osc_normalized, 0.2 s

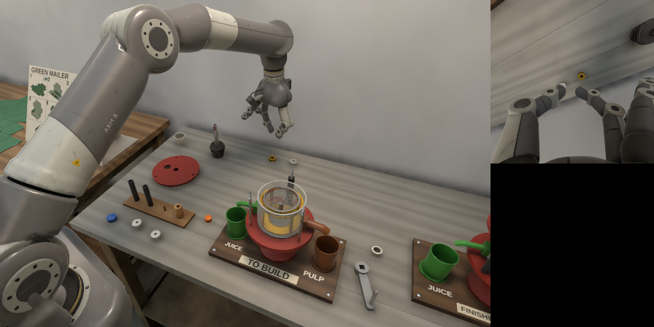R 782 52 160, 5 -1 -100, 23 97 0, 16, tips 0 -24 175, 30 120 161, 0 15 176, -30 120 161. Base. Camera 98 -404 658, 60 51 -61, 63 -77 -3

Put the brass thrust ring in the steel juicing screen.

[0.155, 0.117, -0.244, -0.007, 0.001, 0.238, 0.77, 0.000, 0.016, -0.001, 0.000, -0.011, 0.011, 0.000, 0.005, 0.006, 0.000, -0.011, 0.011, 0.000, 0.000, 0.000]
